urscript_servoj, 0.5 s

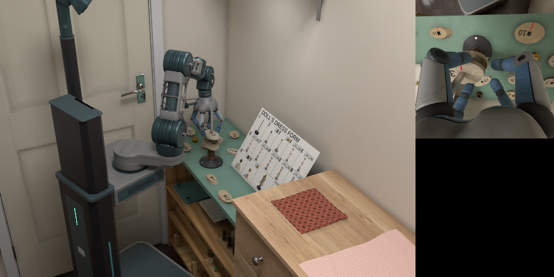R joints 56 -81 15 111 9 58 -8, 470 -31 153, -3 -11 -99, 90 42 -8, 57, tips 0 -47 157, 30 0 153, 0 29 153, -48 0 157. Torso joints 558. Base. Camera -1000 -1467 1300, 62 60 -50, 70 -71 0
servoj([0.9825, -1.4127, 0.2677, 1.9392, 0.1644, 1.0076, -0.1424])
rq_move(164)
set_thumb([0.000, -0.047, 0.157])
set_index([0.030, 0.000, 0.153])
set_middle([0.000, 0.029, 0.153])
set_ring([-0.048, 0.000, 0.157])
set_torso([0.558])
set_base([0.000, 0.000, 0.0000])

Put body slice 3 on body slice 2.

servoj([1.0039, -1.4287, 0.3336, 1.9627, 0.1413, 0.9153, -0.1227])
rq_move(187)
set_thumb([0.000, -0.036, 0.154])
set_index([0.029, 0.000, 0.153])
set_ring([-0.029, 0.001, 0.152])
set_base([0.000, 0.000, -0.0004])
